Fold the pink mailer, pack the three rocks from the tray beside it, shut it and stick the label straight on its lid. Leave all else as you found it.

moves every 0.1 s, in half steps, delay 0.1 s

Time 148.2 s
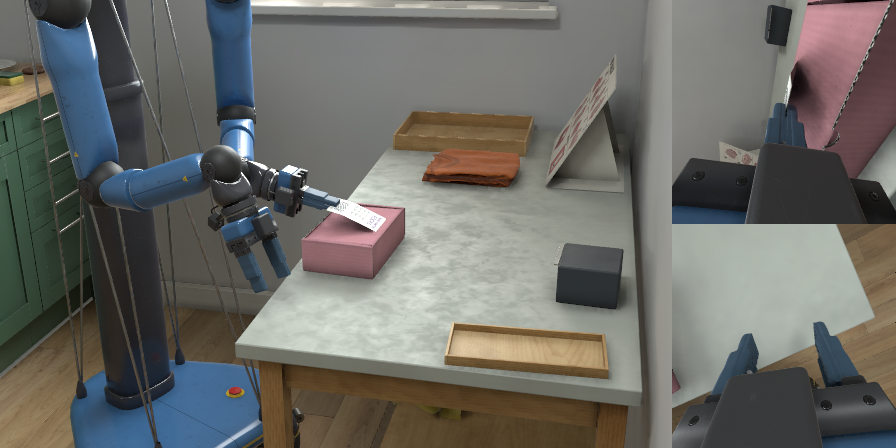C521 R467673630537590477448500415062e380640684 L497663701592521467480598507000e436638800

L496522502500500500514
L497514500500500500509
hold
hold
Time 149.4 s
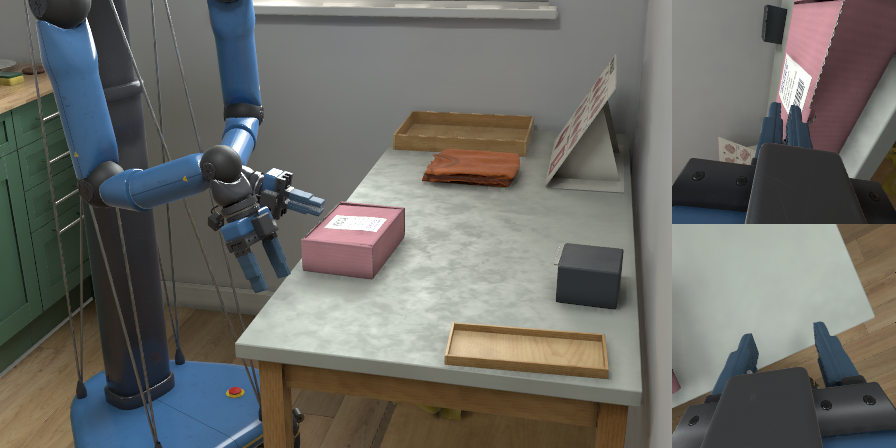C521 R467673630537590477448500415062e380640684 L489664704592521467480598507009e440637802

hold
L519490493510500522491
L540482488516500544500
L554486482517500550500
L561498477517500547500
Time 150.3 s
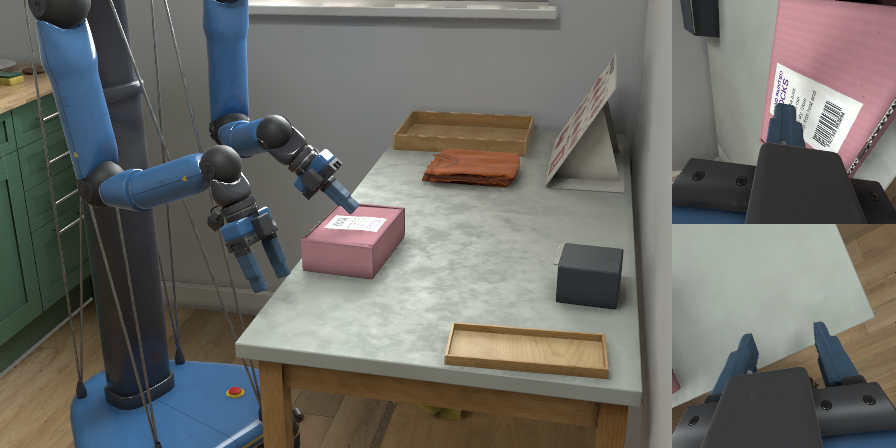C521 R467673630537590477448500415062e380640684 L509663697568569475435572524000e434641781

L533514490507500519500
L518516495506500511500
L507520498
L500522500
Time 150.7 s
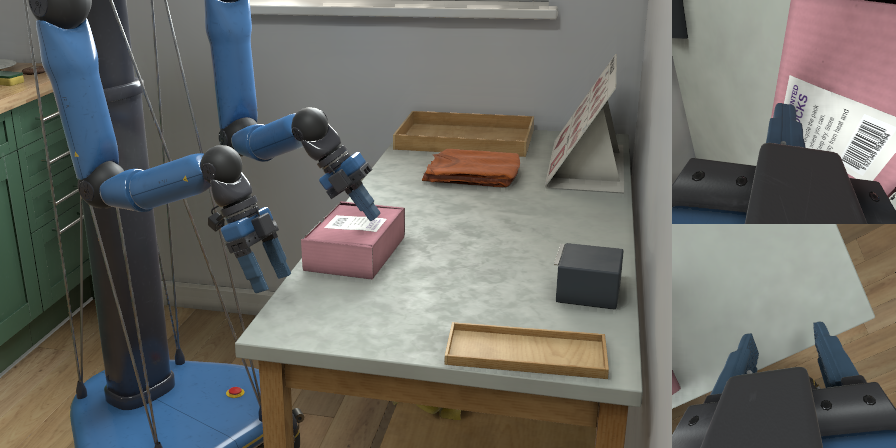C521 R468673630537590477448500415062e380640684 L517667694556581480425559528000e441641769

L492502503499500501500
L481482507
L469480510500500500500
L461490513
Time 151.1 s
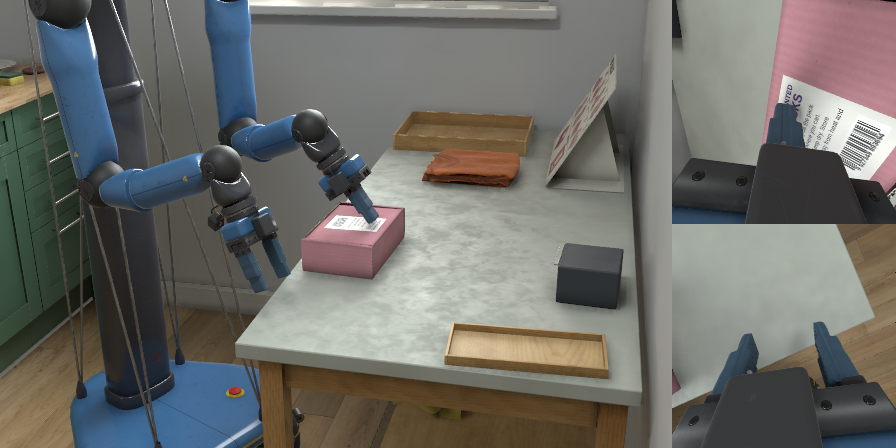C521 R467673630537590477448500415062e380640684 L516667695555581479424559528000e440641770

L468502512
L479512508
L492520503
L496520502
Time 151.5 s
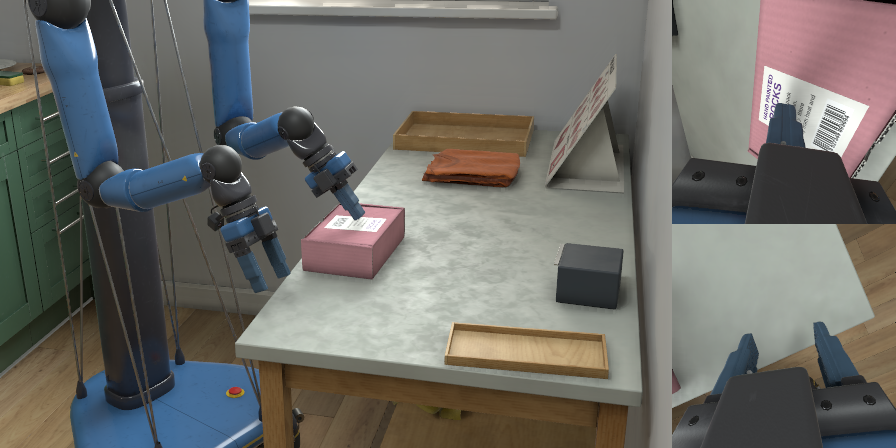C521 R467673630537590477448500415062e380640684 L509667697555581480424559528000e437641775

L490500502
L482480505
L472478510
L463490515
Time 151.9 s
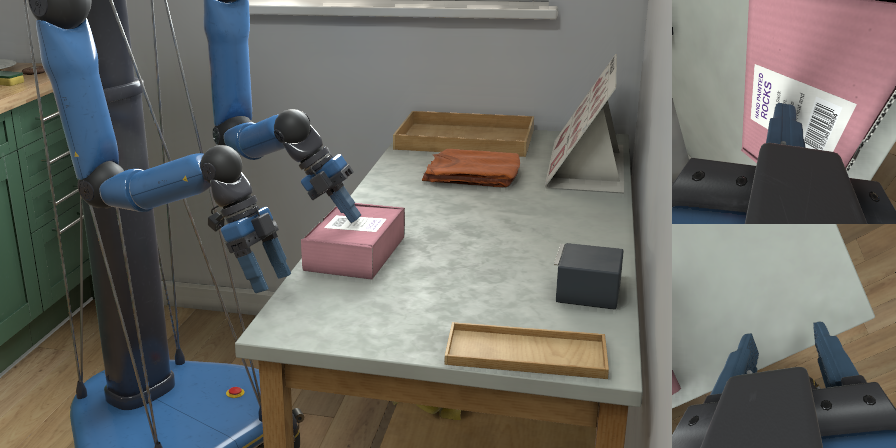C521 R468673630537590477448500415062e380640684 L507667698555581480424559528000e436641777

L468504512
L481512507
L492520503
L497522500
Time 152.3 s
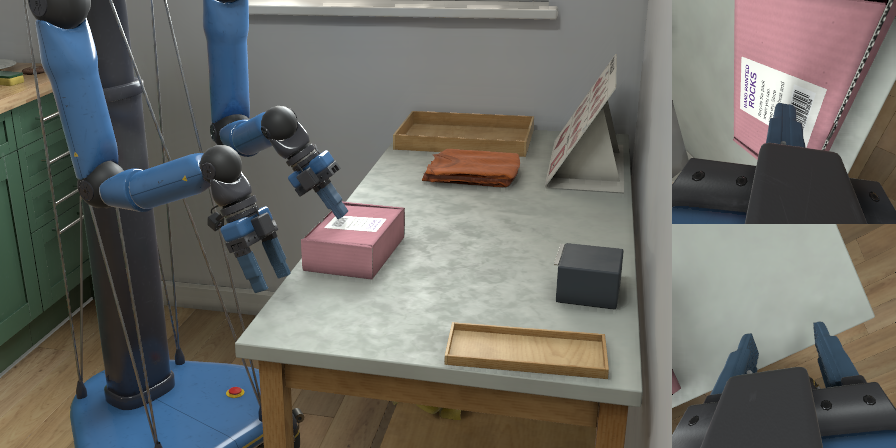C521 R467673630537590477448500415062e380640684 L500667700555581480424559528000e434641782

L500514500
hold
hold
hold
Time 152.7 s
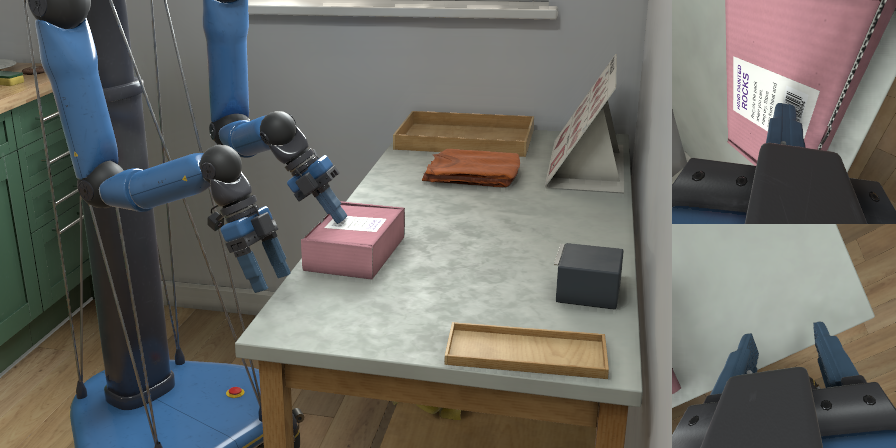C521 R467672630537590477448500415062e380640684 L500670700556581479424559528000e434641783

L499486501500500500528
L496462502500500494540
L488444505493500481540
L478438507487500467540
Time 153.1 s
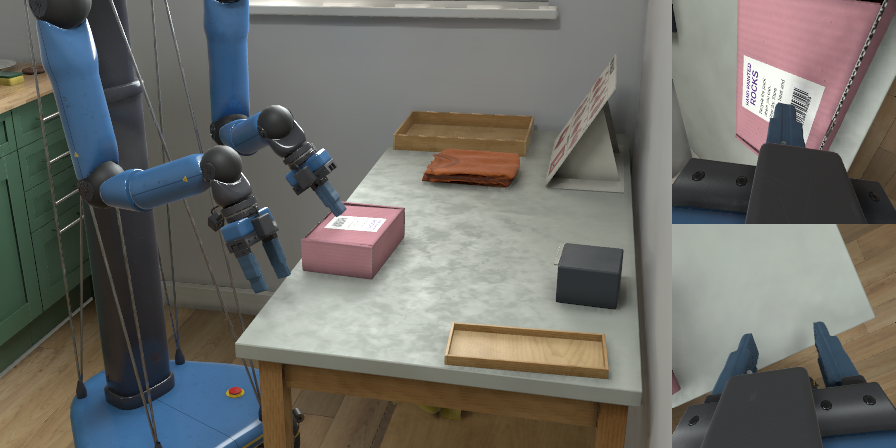C521 R468673630537590477448500415062e380641684 L499664701559578479427563527000e434641783

L472438510485500457540
L471440511485500454540
L474446508487500458534
L478454507487500467500
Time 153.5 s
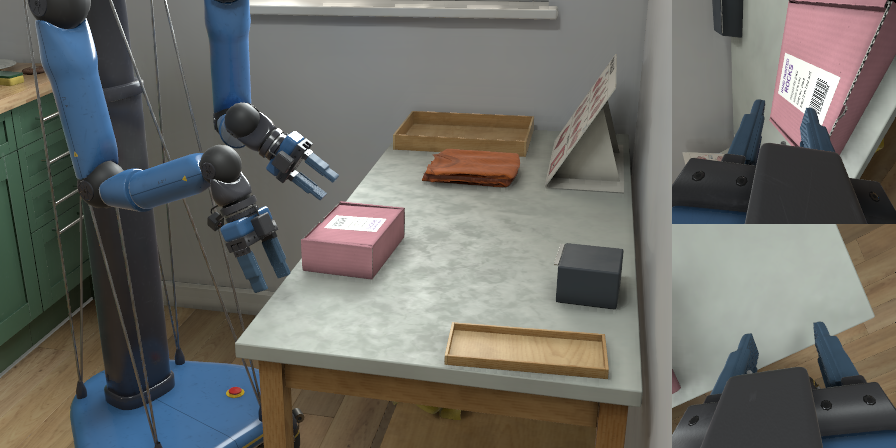C521 R467672630537590477448500415062e380640684 L493651703580553471450585519048e434639795

L489472503492500479500
hold
L500500500
hold
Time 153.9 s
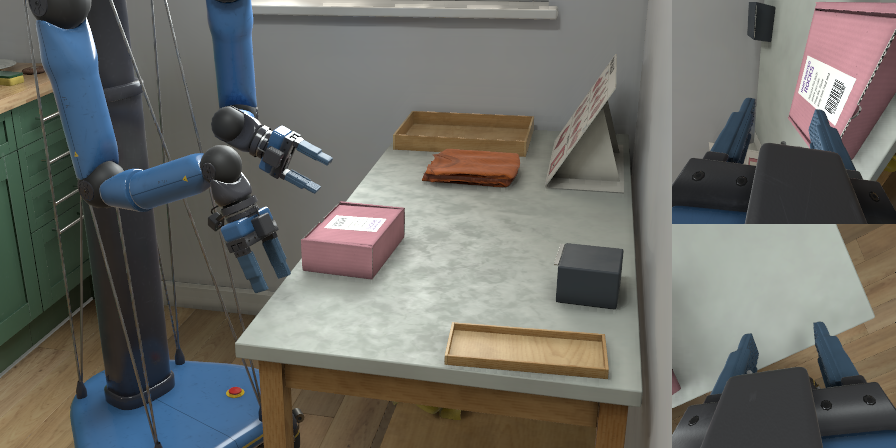C521 R467673630537590477448500415062e380640684 L491646704586541469461591514060e437637800

hold
hold
hold
hold
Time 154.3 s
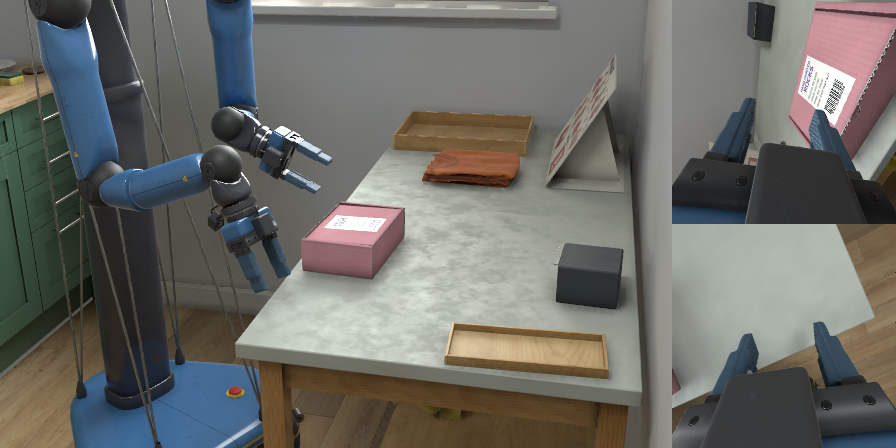C521 R467673630537590477448500415062e380640684 L491646704586542469461591514060e437637800

hold
hold
hold
hold
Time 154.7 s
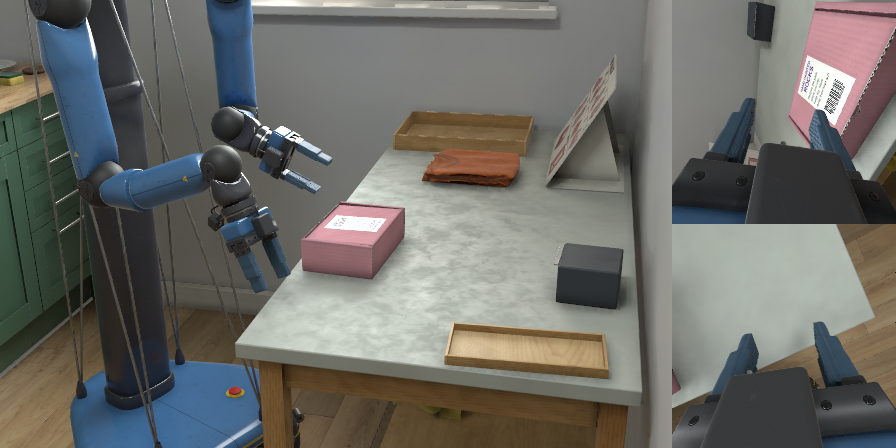C521 R467673630537590477448500415062e380640684 L491646704585542469461591514060e437637800

done
